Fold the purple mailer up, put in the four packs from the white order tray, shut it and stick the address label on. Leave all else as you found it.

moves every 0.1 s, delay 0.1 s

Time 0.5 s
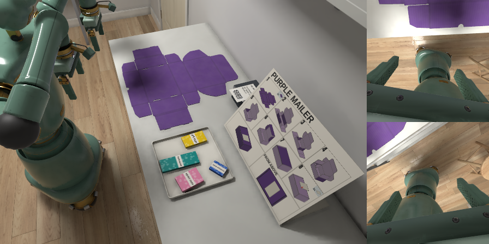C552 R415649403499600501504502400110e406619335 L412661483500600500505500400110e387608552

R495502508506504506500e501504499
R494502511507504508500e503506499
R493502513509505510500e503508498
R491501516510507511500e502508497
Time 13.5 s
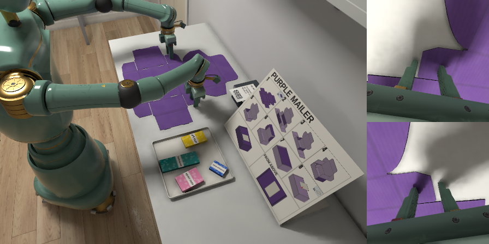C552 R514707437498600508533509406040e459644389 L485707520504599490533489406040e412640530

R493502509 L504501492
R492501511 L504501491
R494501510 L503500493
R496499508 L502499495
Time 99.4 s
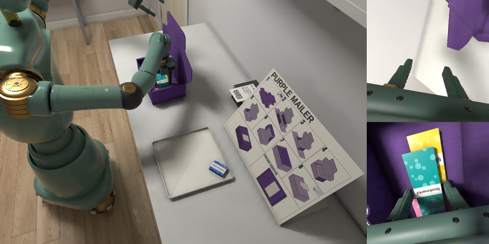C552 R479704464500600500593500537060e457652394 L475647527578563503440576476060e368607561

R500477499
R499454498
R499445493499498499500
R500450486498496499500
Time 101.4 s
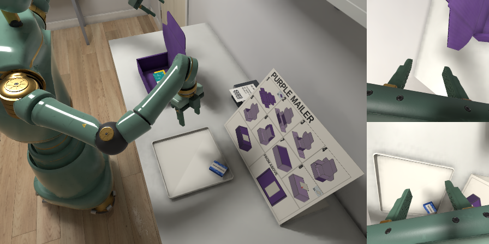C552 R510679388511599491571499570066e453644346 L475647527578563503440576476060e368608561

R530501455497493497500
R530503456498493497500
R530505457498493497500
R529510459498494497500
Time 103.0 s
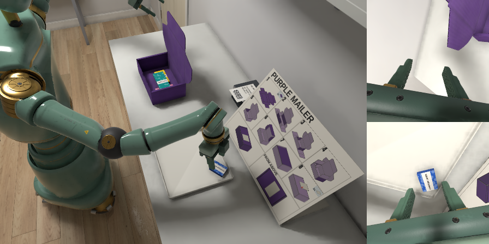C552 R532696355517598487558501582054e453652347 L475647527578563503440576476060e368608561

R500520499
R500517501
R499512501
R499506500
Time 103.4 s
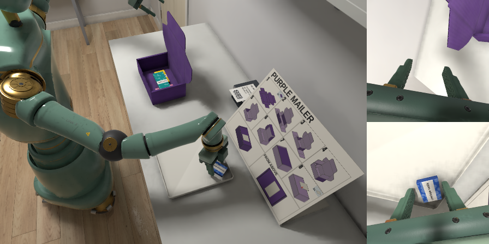C552 R532705355516598488558501582054e452656348 L475647527578563503440576476060e368608561

hold
hold
hold
R500499501500500499460
R501499501500500499460
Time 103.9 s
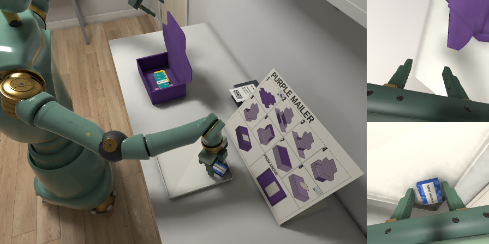C552 R532706355517598488558500582054e452657348 L475647527578563503440576476060e368608561

R500499501500500500460
hold
hold
hold
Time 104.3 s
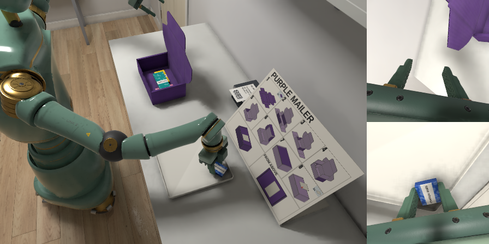C552 R532706355517598488558500582039e452657348 L475647527578563503440576476060e368608561

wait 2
R500478500
R499457500
R496447504500499500500
R492451510
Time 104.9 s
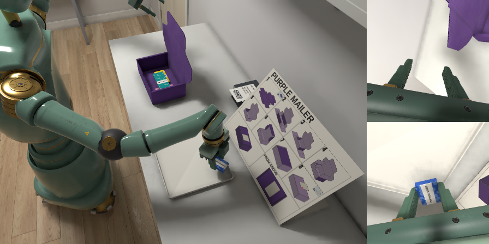C552 R532694356518598488558500582039e452653347 L475647527578563503440576476060e368608561

R485461521500501501500
R477472532500503501500e499491494
R472484539500505501500
R470492542500507501500
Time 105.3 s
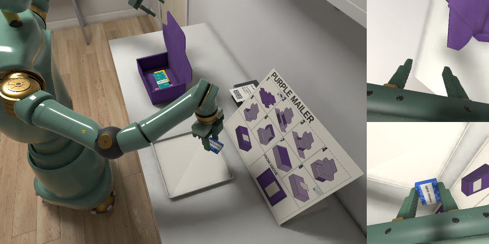C552 R525680366518597487560500580039e452648345 L475647527578563503440576476060e368608561

R470497543501507502500
R470499544501507502500
R470500544500508501500
R469500544500508501500
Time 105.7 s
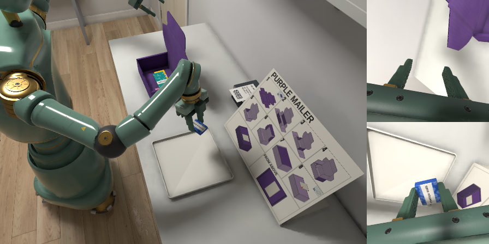C552 R513678384516598485568500573039e453646345 L475647527578563503440576476060e368608561

R469500544500507502500
R470500544501507502500
R470500544501508501500
R470500544500508501500
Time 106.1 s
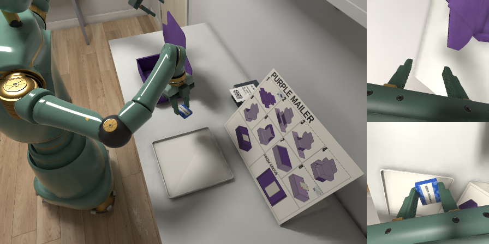C552 R500679403514598484576500565039e455642350 L475647527578563503440576476060e368608561

R470500544500507501500
R471500545500507501500
R474501545500508501500e507492535
R477501546500508500500e506494540
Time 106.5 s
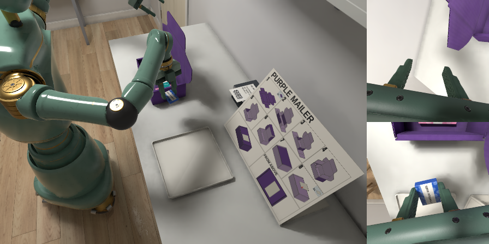C552 R488679422512598482583500556039e459636362 L475647527578563503440576476060e368608561

R481501548501507500500
R484502549501507500500
R488503550500507501500
R492503551500507500500
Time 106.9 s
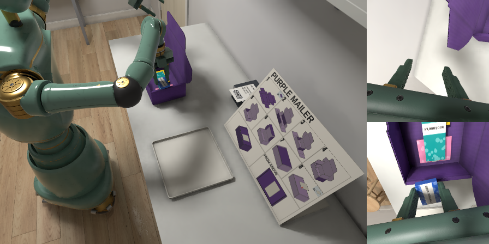C552 R481680440510598481588500548039e460633380 L475647527578563503440576476060e368608561

R495504552501507500500
R497504548501507499500
R498503529501504499500
R499501510
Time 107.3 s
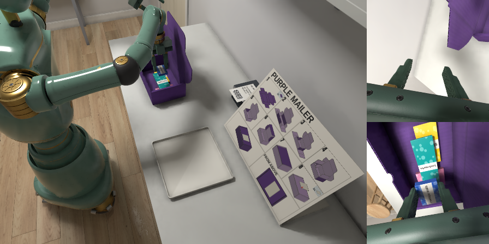C552 R479682463508598479593501537039e456632403 L475647527578563503440576475060e368608561

hold
R500499499
R499501500
R500512500e500512500
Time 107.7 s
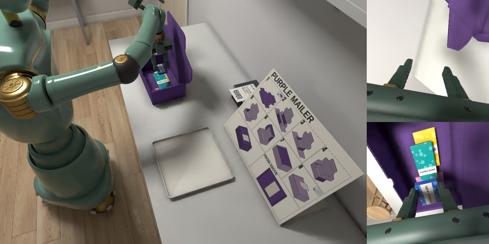C552 R479682464508598480593500537039e455633405 L475647527578563503440576476060e368608561

R500524499e501521501
R500529499
R500529500
R500524500
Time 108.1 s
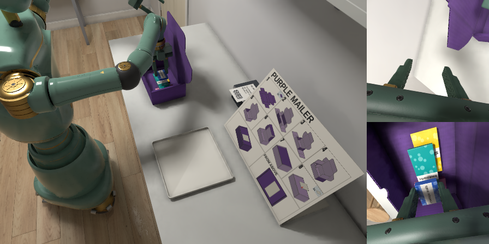C552 R479692464508598480593500537039e456640405 L475647527578563503440576476060e368608561

R499520499
R499514499
R500509500
R500504500
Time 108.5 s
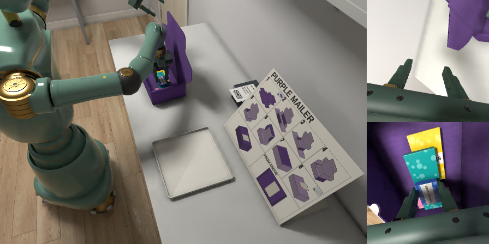C552 R479700464508598480593500537039e455646405 L475647527578563503440576476060e368608561

R499501500500500500514
R499501500501500501511
hold
hold
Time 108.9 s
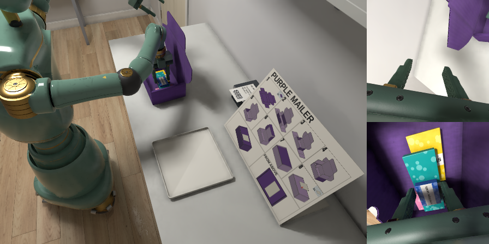C552 R479701464508598480593500537050e455646405 L475647527578563503440576476060e368608561

hold
hold
R500479500501500500500
R500459498503500501535
R503455488507500503500
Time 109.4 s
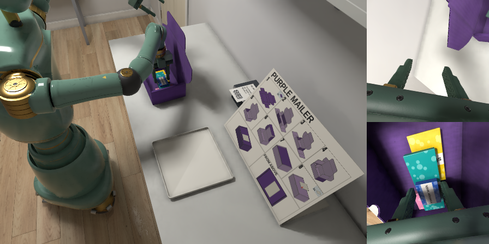C552 R479698464508598481593500537050e455645405 L475647527578563503440576476060e368608561

R507464475512500505500
R512479463514500506500
R515492455514500506500 L502501498
R514504456513501505500 L510507496
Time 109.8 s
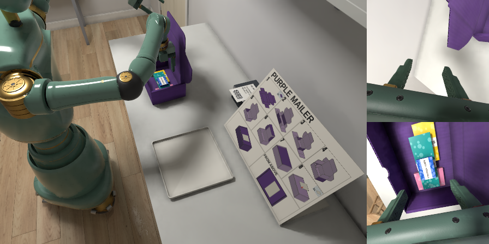C552 R481683457503600494593499537085e460639389 L475647527578562503440576476060e368608561

R512510462512501505500 L519514493
R508513477507500503500 L524517492
R503513491 L526517492
R499511499500500500500 L527518493
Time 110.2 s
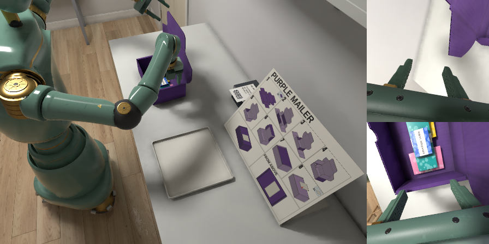C552 R487686440495599513593500537085e459647369 L482653524578563503440576476060e376609558

R499508501 L526518492
R499505500 L517512494
hold
hold
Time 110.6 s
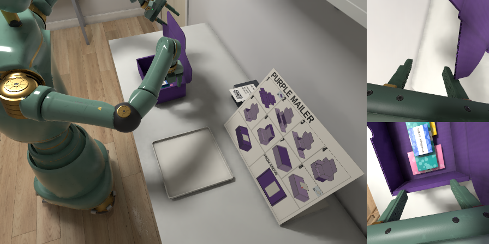C552 R487689440495599513593500537085e459648368 L492660522578563503440576476060e386612553

hold
hold
hold
L501499500
hold
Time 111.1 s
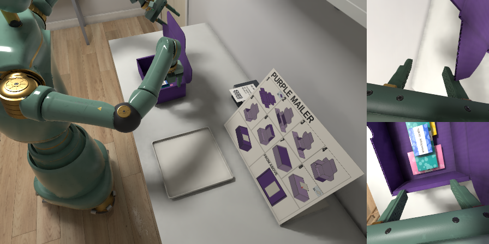C552 R487689440495599513593500537085e459648368 L492660522578563503440576475060e386612553

L500499500
hold
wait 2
L493499498
L486499495
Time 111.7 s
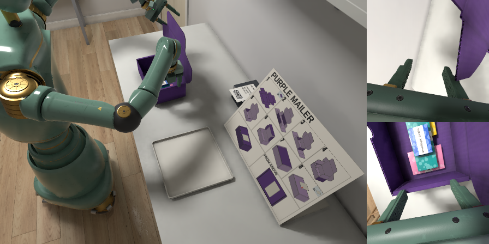C552 R487689440495599513593500537085e459648368 L492660522578563503440576475060e386612553

L484499493
L485500493
L484501490500500500500
L482501486e494496502
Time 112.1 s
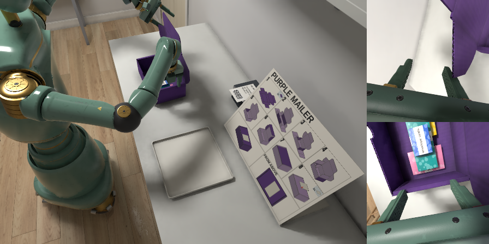C552 R487689440495599513593500537085e459648368 L485659519578562503440576476060e382612556

L482501480e497493499
L484501475
L488501471
L493501471499500501500
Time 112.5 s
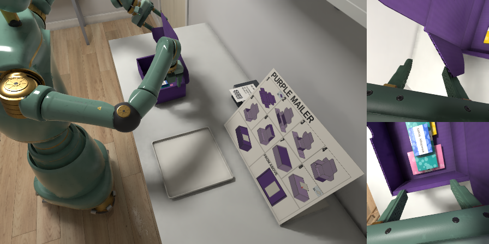C552 R487689440495599513593500537085e459648368 L478660511578562503440576476060e381610556

L499499475495503505500
L503498481490506509500
L504498487487508510500
L505499490486508510500
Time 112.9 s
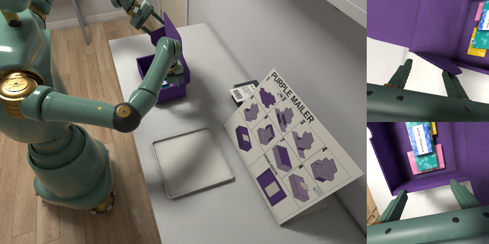C552 R487689439495599513593500537085e459648368 L477660501572569493432568473060e384608552

R499505501 L505499491485507511500
L506500491485507510500
L506501492485506510500
L507501493484505510500
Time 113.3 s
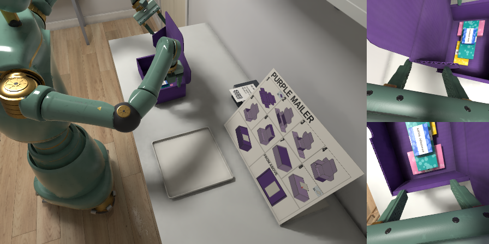C552 R487689439495599513593500537085e459648368 L480660498559575470420551468060e386611553

L507501493484505510500
L507502493484504510500
L507502493484504510500
L508502493484503510500
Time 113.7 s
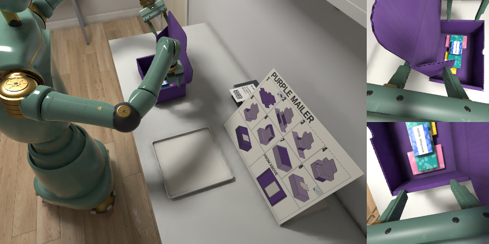C552 R487689440495599513593500537085e459648368 L483660495545574449411529464060e391619552

L508501494484502509500
L508502493484501508496e513528493
L505505487485502503500e508535497
L503508482486501498500e502534501
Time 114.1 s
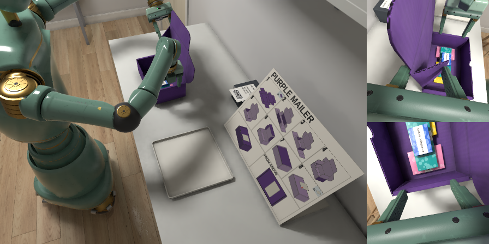C552 R487689440495599513593500537085e459648368 L486661492534564431408509463056e397629549

L501505487491500497500e499521502
hold
L501500499499500499497
L501500500500500499490
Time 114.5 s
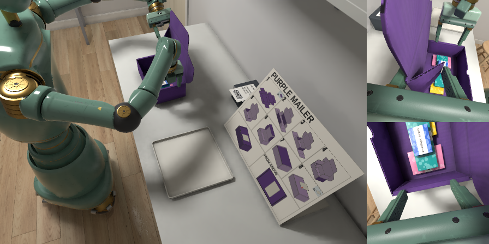C552 R487689440495599513593500537085e459648368 L486662488535556425407508463054e397638549

L500500500500500500490
L500500500500500500490
L501500500500499500490
L501500500500499500490
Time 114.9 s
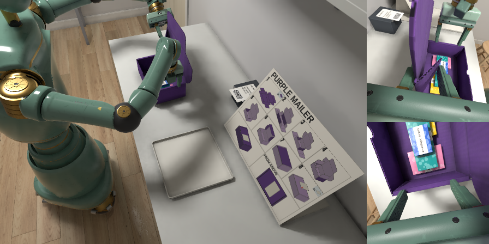C552 R487689440495599513593500537085e459648368 L486662488535555424407508463035e397638549

L500500500501500500490
L500500500501500500490
L500500500500500500490
L500500500500500500491
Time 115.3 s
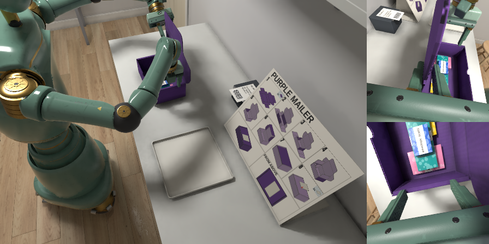C552 R487689440495599513593500537085e459648368 L486662488535556425407508463018e397638549

L500500500500500500492
L501500500500499499495
L501500500500499499495
L502500500500499499495
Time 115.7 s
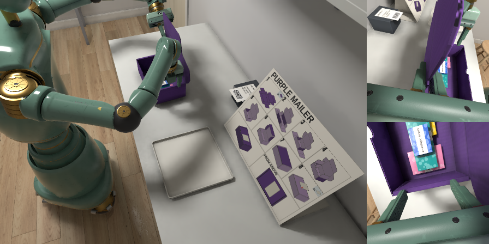C552 R487689440495599513593500537085e459648368 L486662488534556424407508464009e398638549

hold
hold
hold
R500491494502500500500
R502478487506499500500
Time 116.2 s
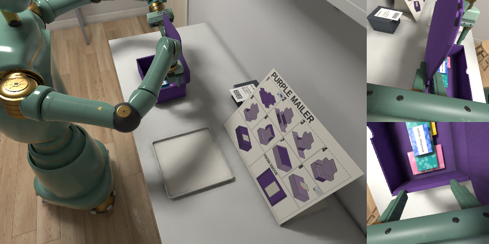C552 R487689440495599513593500537085e459648368 L486662488533556424407508465009e398638549

R506472479511499499500 L500500500
R510474474515498498500e491506466 L499500500500499500500
R512477472517498499500
R513478473517498499500
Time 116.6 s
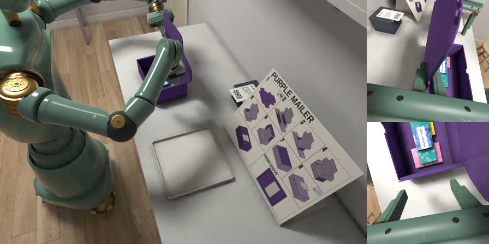C552 R489680433496597525592495538085e457648357 L486662488535555424407508463009e397638549

R517478478517498499500
R521479485517498499500
R527484497517498499500
R529488509516499499500
